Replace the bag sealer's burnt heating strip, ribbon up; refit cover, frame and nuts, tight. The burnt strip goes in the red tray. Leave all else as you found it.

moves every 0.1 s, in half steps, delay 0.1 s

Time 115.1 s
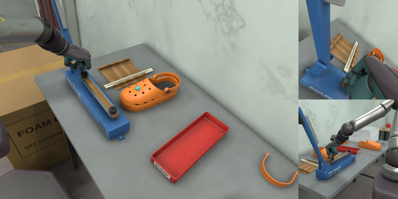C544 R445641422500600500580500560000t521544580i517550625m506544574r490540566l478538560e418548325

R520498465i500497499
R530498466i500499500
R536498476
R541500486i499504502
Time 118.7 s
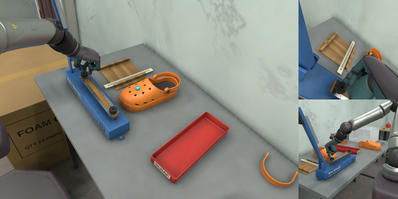C544 R455641422500600500580500560000t521544580i517550625m506544574r490540566l478538560e423552323

Ri500497499
hold
Ri500499500
hold
R498496498i500501500
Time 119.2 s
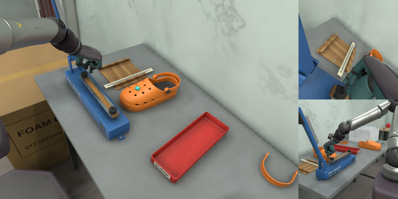C544 R456641424500600500580500560000t521544580i517547624m506544574r490540566l478538560e424552325

R504482490
R514468478
R537464449
R558472420e485528416
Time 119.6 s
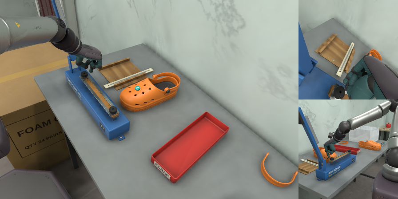C544 R457639423500600500580500560000t521544580i517548624m506544574r490540566l478538560e423552323

R576482397e488544401
R581488388e488552399
R584490386e485556404
R584490386e484558412
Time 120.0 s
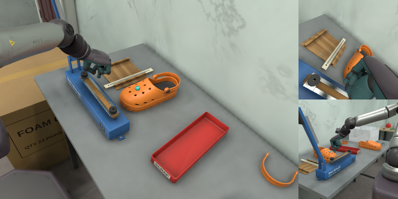C544 R468635408500600500580500560000t521544580i517548624m506544574r490540566l478538560e421558308

R583490388e485558420
R581492392e487556431
R568492410e490548448
R550494431e492536464
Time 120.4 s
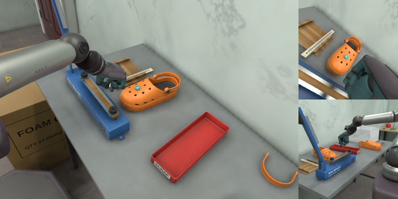C544 R482633389500600500580500560000t521544580i517548624m506544574r490540566l478538560e418568294

R527496460e495520481
hold
hold
hold
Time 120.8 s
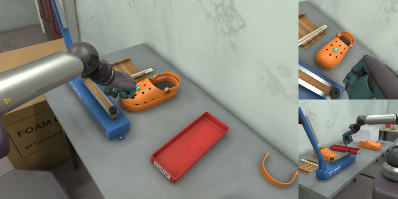C544 R489633380499600500580500560000t521544580i517548624m506544574r490540566l478538560e417573289

hold
hold
hold
R499498504
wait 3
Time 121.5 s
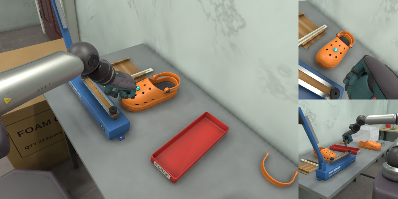C544 R489633380500600500580500560000t521544580i517548624m506544574r490540566l478538560e417572290

hold
R498516500
R498534502
R498548502
R498550502e512512500
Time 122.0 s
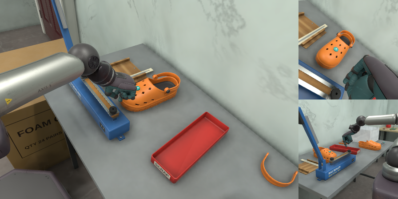C544 R489635380500600500580500560000t521544580i517548624m506544574r490540566l478538560e418573290

R498534502500498498500
R498518502
hold
hold
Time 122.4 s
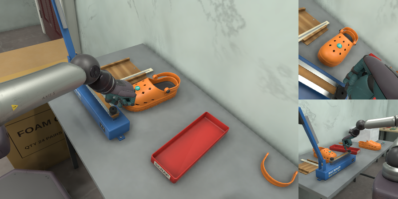C544 R489641381500600500580500561000t521544580i517548624m506544574r490540566l478538560e419574289

hold
R501498470
R499498443
R490498440
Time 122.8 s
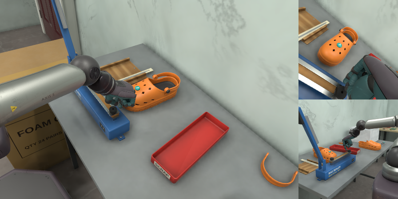C544 R489642379500600500579500561000t521544580i517548624m506544574r490540566l478538560e419575289

R480500462
R487500496
R499500518e514496512
R499498528e519492517
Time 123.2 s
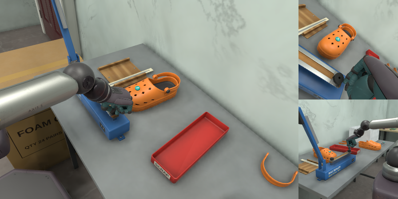C544 R487642373500600500579499561000t521544580i517548624m506544574r490540566l478538560e413576284

R490498533i499503501e517488519
R476498533e507484517
R466498531i500502501e500482514
R460500524i500499500e490482509
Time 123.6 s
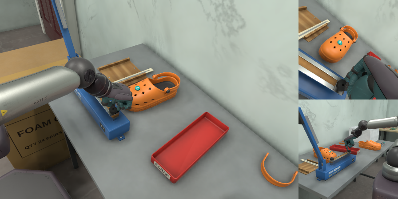C544 R486641378500600500580500561000t521544580i516554626m506544574r490540566l478538560e416574287

R460500512e483484503
R464500496i501494498e477490494
R473498481i501493498e474500486
R488498472i501494498e477508480
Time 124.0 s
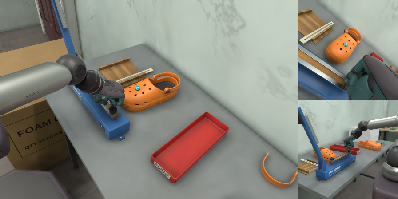C544 R480642379500600500579500561000t521544580i517551625m506544574r490540566l478538560e413571288

R505498468i501496499e485516481
R520500467i501494498e494520485
R530500468i500496498e500522486
R536498476e512520492
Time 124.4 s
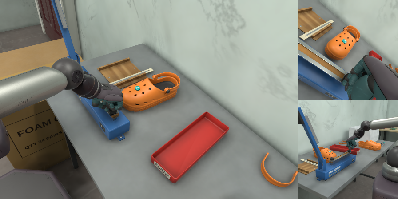C544 R480642375500600500579500561000t521544580i518541622m506544574r490540566l478538560e410573284

R541500486i499502501e520516501
R538500504i499506503e529508511
R529498519i499507503e531500519
R509498532i499505502e527492523
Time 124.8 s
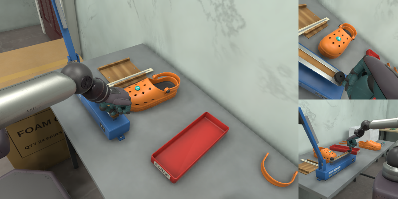C544 R487641372500600500580500561000t521544580i518542622m506544574r490540566l478538560e412576284

R490500535i499503501e517486521
R476498535e507482519
R464500533500500500500i499502500e499480516
R457500525e492480511
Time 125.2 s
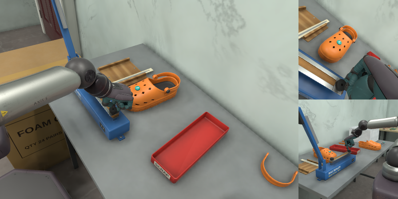C544 R487641377501600500580499561000t521544580i517552626m506544574r490540566l478538560e416574287

R453502515e483484503
R460500495i501495498e475490492
R469500481e472500485
R488498472e477508480
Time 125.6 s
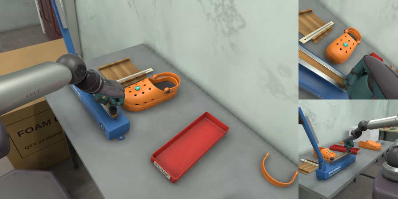C544 R480641380500600500580500561000t521544580i517546624m506544574r490540566l478538560e413572288

R503498468i500501500e485516481
R517500468i500501500e494520485
R528498468e500520488
R538498476i499503501e511518494
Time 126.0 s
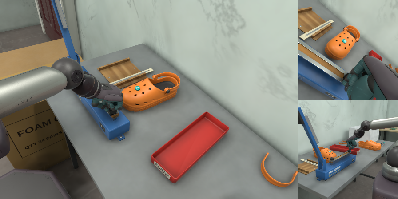C544 R479641375500600500579500561000t521543580i518543623m506544574r490540566l478538560e410573284

R543498487i499505502e520516501
R541500507e531510511
R531500523i499506502e533502520
R511500534i499507502e527490523
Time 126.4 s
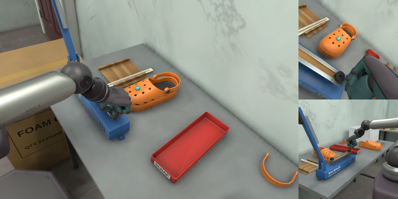C544 R487641372500600500580500561000t521544580i518545624m506544574r490540566l478538560e412576283

R490498535i499507502e515484521
R476498533e505480517
R466498531i499506502e500480514
R460500524i499502501e492482509
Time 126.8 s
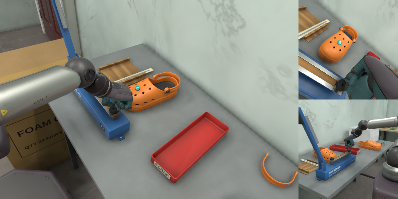C544 R486641377500600500580500560000t521544580i516553626m506544574r490540566l478538560e416574287

R455500513e483484503
R462500496i500496499e475490494
R470498483i501494498e472500485
R488498474i501494498e477508480
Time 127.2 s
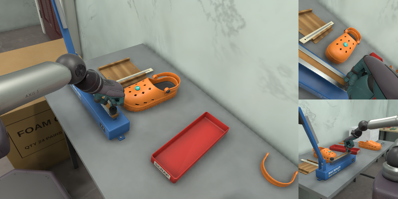C544 R480641379500600500580500561000t521544580i516554626m506544574r490540566l478538560e413572288

R505498468i501495499e485516481
R520500467i500497499e493518483
R530500464e500520488
R539498474i499502501e511518494
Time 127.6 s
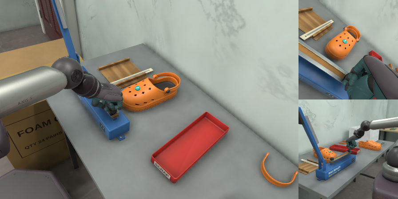C544 R480641375500600500579500561000t521544580i518542622m506544574r490540566l478538560e410573284

R543500485i499505502e520516499
R540500505i499506503e531510511
R533500522i498507503e533502520
R515500531i499506502e529494523
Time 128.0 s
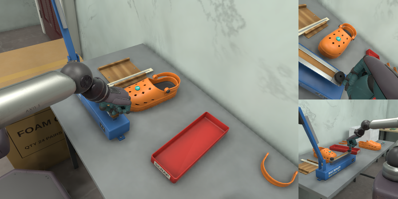C544 R487641372500600500580500561000t521544580i518543623m506544574r490540566l478538560e412576283

R502500535i498507502e523490522
R500498536i499506502e522488524
R504498537500500500500i498507502e526490525
R506498527i499504501e521494520
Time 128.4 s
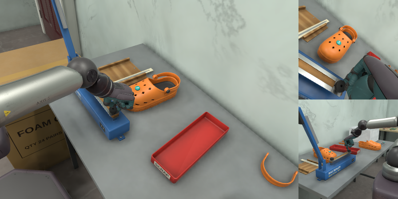C544 R488641378500600500580500561000t521544580i517550625m506544574r490540566l478538560e417575287

Ri500498499
Ri501496499
Ri500498499
Ri500501500
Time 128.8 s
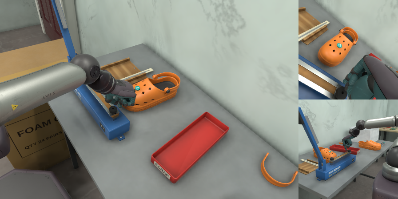C544 R489641380500600500580500560000t521544580i517548624m506544574r490540566l478538560e419574290

hold
R498498488i500499500
R495500467i500498499
R490500464i500499500
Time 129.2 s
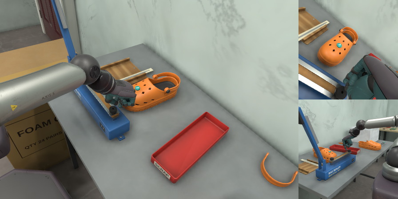C544 R489641380500600500580500561000t521544580i517548624m506544574r490540566l478538560e419574289

R482500485i500501500
R476498512
R471498526e498486510
R463500526e496486510
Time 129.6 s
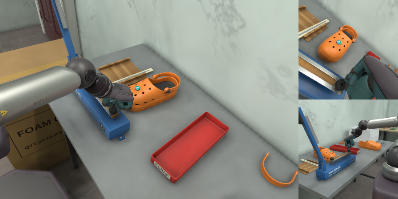C544 R487641377500600500580500560000t521544580i517551625m506544574r490540566l478538560e415574287

R454500519i501496499e487484504
R455500503i501495499e478486496
R464500486e472494487
R480498476i500496499e475504482
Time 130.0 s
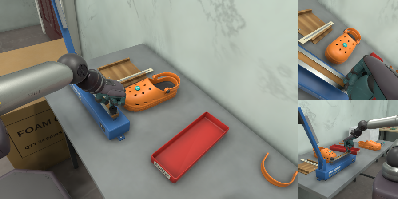C544 R480641380500600500580500560000t521544580i517548625m506544574r490540566l478538560e414572288

R497498471i500499500e481512481
R511500469i500501500e491518482
R524500467e497520483
R533500471i499505502e506520489
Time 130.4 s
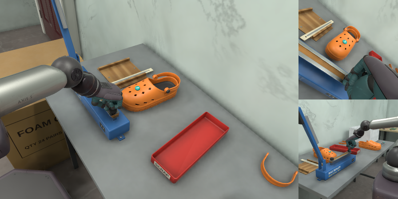C544 R479641375500600500580500561000t521544580i518543622m506544574r490540566l478538560e410573285

R542500479e515518496
R541500495i498509504e525514506
R538500514e532506515
R521500530i498508503e531496521
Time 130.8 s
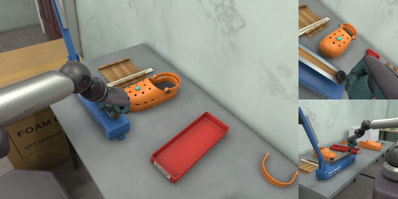C544 R486641372500600500580500560000t521544580i518545624m506544574r490540566l478538560e412576283

R500500535i499506502e521488522
R482498534i499504501e509482518
R471498530i500499500e500480514
R465498525e494480511
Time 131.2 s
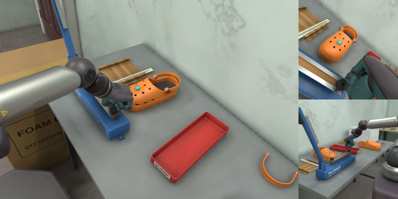C544 R487641377500600500580500560000t521544580i516553626m506544574r490540566l478538560e416575287

R459500517e487482506
R461498504e480488497
R465500488i501495499e474496488
R480498476i501495499e473504481
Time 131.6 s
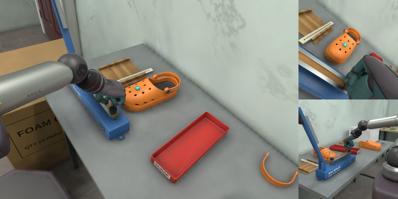C544 R480641380500600500580500560000t521544580i516552626m506544574r490540566l478538560e414572288

R497500469i501494498e479512480
R513498468i501495498e489518482
R524500465i500496499e497520483
R533498471i499501500e506520489
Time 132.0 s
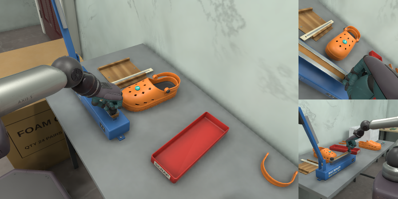C544 R480641375500600500580500561000t521544580i518542622m506544574r490540566l478538560e410573285

R540500480i499504502e515518496
R541500497i499505502e525514506
R538498514i499506502e532506515
R521498530i499506502e531496521
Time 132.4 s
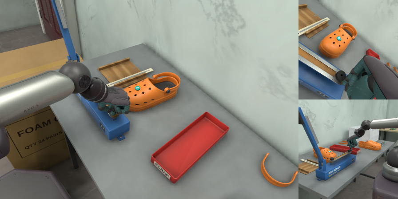C544 R485641372500600500580500560000t521543581i518542622m506544574r490540566l478538560e411576283

R500498535i499503501e521488522
R482498536e511482520
R470500534i499503501e503480517
R463500530e496480512
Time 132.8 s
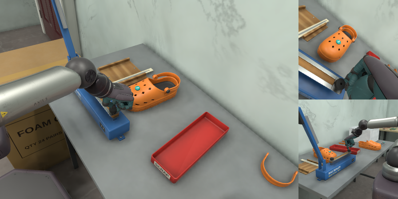C544 R487641377500600500580500560000t521544580i517551625m506544574r490540566l478538560e415575286

R456502521e487482506
R459500505e478488496
R463500488e472496487
R480498476i501495498e473504481
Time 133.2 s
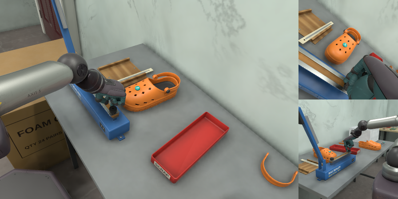C544 R480641380500600500580500561000t521544580i517551625m506544574r490540566l478538560e414572288

R497498469e481512479
R513500468e489516480
R524500465i500499500e497520483
R533498471e504520488
